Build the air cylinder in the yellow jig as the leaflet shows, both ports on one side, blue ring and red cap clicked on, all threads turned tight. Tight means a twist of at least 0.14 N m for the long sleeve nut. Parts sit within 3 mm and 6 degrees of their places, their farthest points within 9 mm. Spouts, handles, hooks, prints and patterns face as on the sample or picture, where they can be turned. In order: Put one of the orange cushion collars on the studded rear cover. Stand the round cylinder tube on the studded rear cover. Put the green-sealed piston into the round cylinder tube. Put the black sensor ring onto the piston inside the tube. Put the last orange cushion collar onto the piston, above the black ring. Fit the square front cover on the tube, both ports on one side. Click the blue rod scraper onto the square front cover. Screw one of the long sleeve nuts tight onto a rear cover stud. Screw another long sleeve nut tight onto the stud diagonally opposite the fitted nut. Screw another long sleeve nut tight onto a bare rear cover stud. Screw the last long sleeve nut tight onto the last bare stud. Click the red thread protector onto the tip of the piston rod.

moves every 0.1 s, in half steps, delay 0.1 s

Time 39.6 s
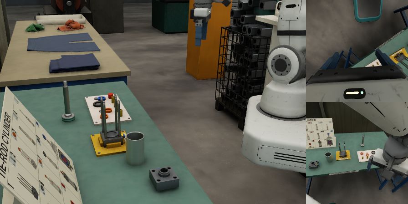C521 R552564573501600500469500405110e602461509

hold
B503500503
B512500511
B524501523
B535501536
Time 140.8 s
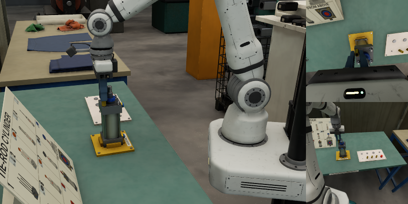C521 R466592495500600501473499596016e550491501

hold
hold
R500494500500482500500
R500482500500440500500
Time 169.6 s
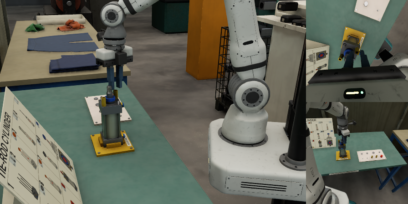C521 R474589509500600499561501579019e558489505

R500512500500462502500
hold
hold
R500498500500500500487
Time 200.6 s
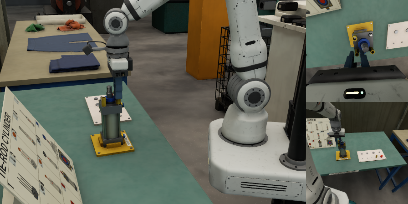C521 R477591498500600500476500597019e560489503

R500490500500462500500
R500480502500420500500
R500480502500390502500
R500490500500382502500
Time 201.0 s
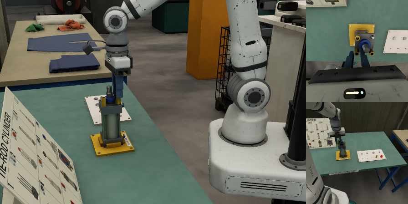C521 R477589498500600500444500583019e561488503

R500498500502382500500
R500500500502382500500
R500500500500382500500
R500500500500380502500
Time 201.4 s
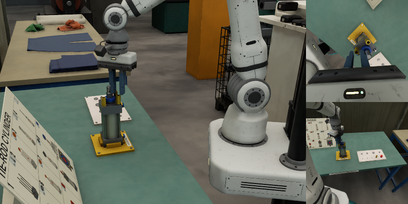C521 R477588498500600500401500515019e561488503

R500500500500380502500
R500498500500382500500
R502498500500382500500
R500500500500382500500
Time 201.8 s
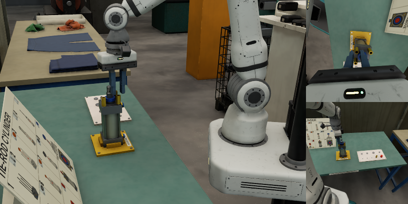C521 R477588498500600500422500438019e562488503

R500500500500380502500
R500500500500382500500
R500500500500382500500
R500500500500382502500
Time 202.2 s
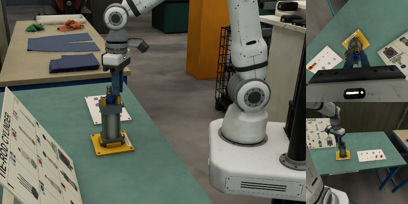C521 R477588498500600500492500400019e561488503

R500498500500380502500
R502498500500380502500
R500498500502380502500
R500500500502382502500
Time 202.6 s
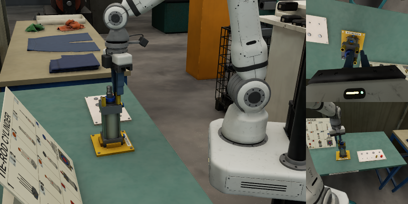C521 R477588498500600499568500427019e562488503

R500500500500382500500
R500500500500382500500
R500500500500382500500
R500498500500380502500
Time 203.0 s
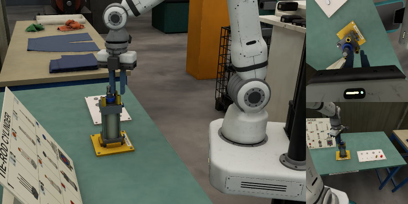C521 R477588498500600500600500500019e561488503

R500498500500380502500
R500500502500382502500
R500510500500382502500
R500522500500384500500
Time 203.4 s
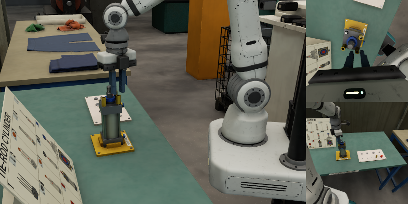C521 R477588498500600500568500573019e561488503

R500522500500418500500
R500512500500462500500
hold
hold
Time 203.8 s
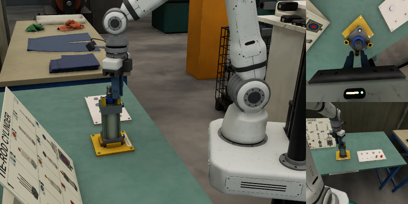C521 R477591498500600500527500596019e560489503

hold
R500500500500500500487
hold
hold
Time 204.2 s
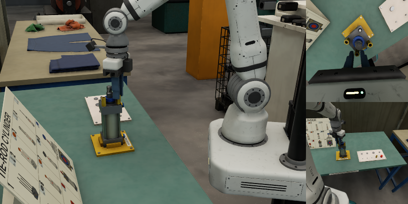C521 R477591498500600500527500596017e560489503

hold
hold
hold
R500498500500518500500
R500500500500560500500
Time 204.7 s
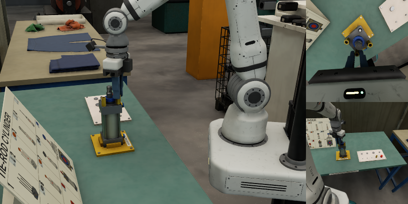C521 R477591498500600500528500596014e560489503

R500500500500598500500
R500500500500616500500
R500500500500618498500
R500500500500618498500
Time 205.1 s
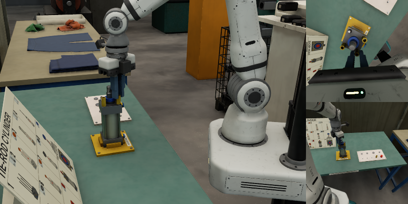C521 R477591498500600500587500550014e560489503

R500500500500618498500
R500500500500620500500
R500500500500620498500
R498500500500620498500
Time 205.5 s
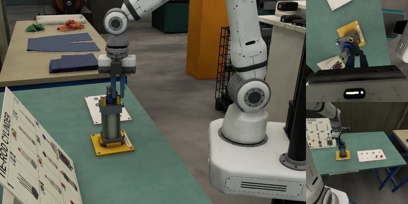C521 R478591498500600500598500480014e560489503

R498500500500618498500
R498500500500618500500
R498500500500618500500
R498500500500620500500
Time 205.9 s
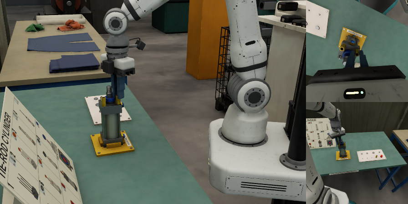C521 R478591498500600500553500415014e560489503

R498500500500620500500
R498500500498620500500
R498500500498618500500
R498500500498618500500
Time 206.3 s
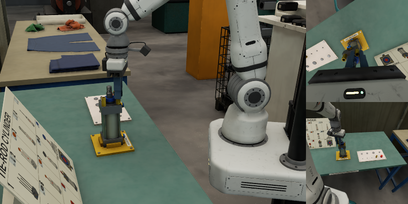C521 R478591498500600500473500404014e560489503

R498500500500620498500
R498500502500620498500
R498500502500620500500
R498500502500618500500
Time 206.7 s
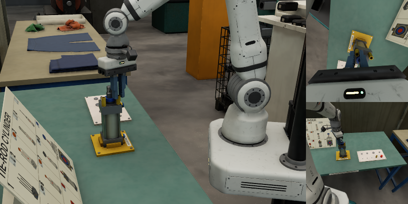C521 R478591498500600500407500464014e560489503

R498500502500618500500
R498500502500618500500
R498500502500620500500
R498500502500620498500
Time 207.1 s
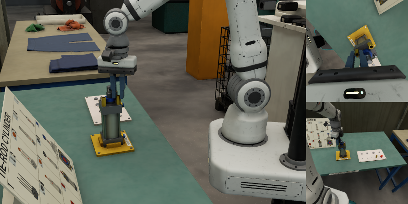C521 R477591498500600500406500534014e560489503

R500500502500620498500
R500500502500618498500
R500500502500602500500
R500500502500560500500
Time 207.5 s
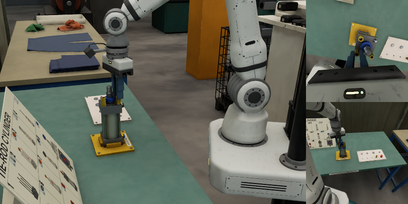C521 R477591498500600500460500592014e560489503

hold
hold
R500500500500500500510
R500500500500500500505
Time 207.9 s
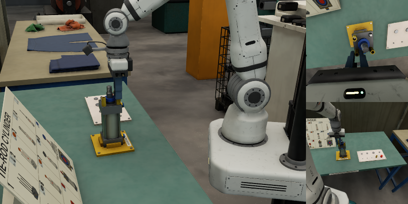C521 R477591498500600500476500597014e560489503

hold
hold
R500498500500496500500
R500488500500462500500
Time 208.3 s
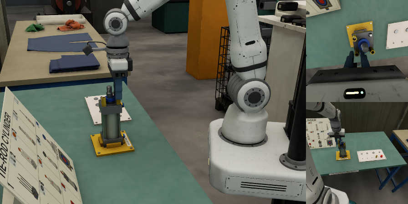C521 R477591498500600500476500597019e560489503

R500476500500420500500
R500476500500390500500
R502488500500382500500
R500498500500380502500
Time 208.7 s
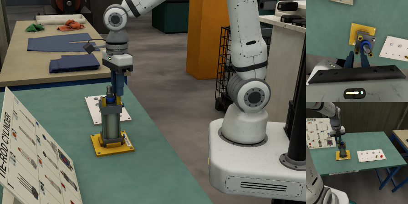C521 R477588498500600500428500570019e561488503

R500500500500382502500
R500500502500382502500
R500500500500382500500
R500500500500380500500
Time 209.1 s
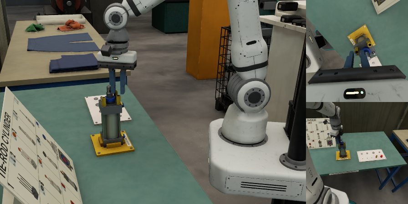C521 R477588498499600500400499495019e562488503

R500500500500380500500
R500500500500380502500
R500500500500382502500
R500500500500382502500
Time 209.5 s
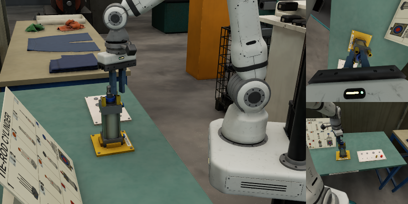C521 R477588498500600500436500423019e562488503

R500500500502382502500
R500500500502380502500
R502500500500380500500
R502500500500380500500
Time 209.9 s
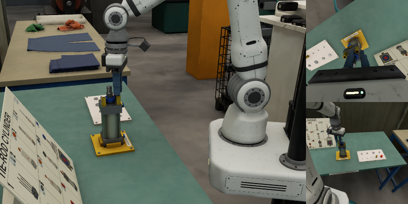C521 R477588498500600500523500403019e562488503

R500500500500382500500
R500500500500382502500
R500500500500382502500
R500500502500380502500
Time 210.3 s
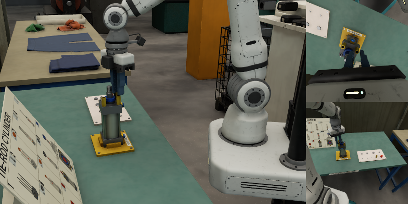C521 R477588498500600499581500442019e561488503

R500498500502380502500
R500498500502382502500
R500500500500382500500
R500500500500380500500
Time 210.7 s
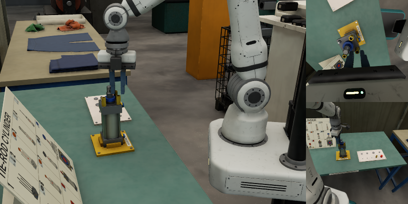C521 R477588498500600500598500520019e561488503

R500502500500380500500
R500510500500382502500
R500522500500384502500
R500522500500418502500
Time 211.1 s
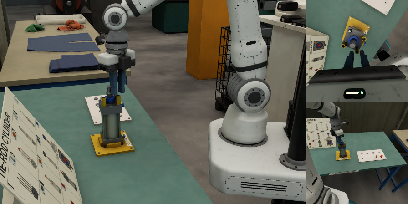C521 R477589498500600500552500585019e560488503

R500512500500462500500
hold
hold
hold
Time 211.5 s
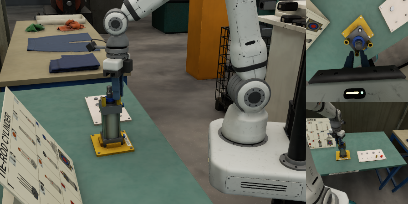C521 R477592498500600500528500596019e560489503

R500498500500500500488
hold
hold
hold
R500500500500518500500
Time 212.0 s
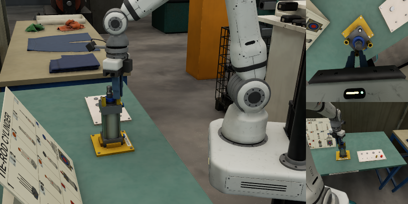C521 R477591498500600500528500596012e560489503

R500500500500560500500
R500500500500598500500
R500500500500616500500
R500500500500618498500
